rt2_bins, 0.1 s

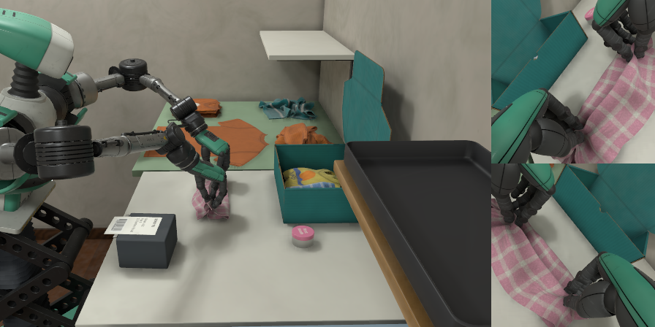R 555 -57 838, 1 0 -100, 94 34 1, 0, tips 14 40 125, 21 51 126, 5 51 126, -12 47 122, -28 48 109. L 565 105 837, 1 -1 -100, -90 43 -1, 0, tips 16 -39 125, 22 -52 126, 4 -48 126, -12 -46 122, -28 -49 109. Base. Camera 597 -1155 1418, 4 92 -40, 100 -5 0

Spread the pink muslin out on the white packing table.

0 130 128 128 128 128 128 255 128 128 128 128 128 128 128 128 128 128 128 128 128 128 128 130 128 128 128 128 128 255 128 128 128 128 128 128 128 128 128 128 128 128 128 128 128 128 128 128
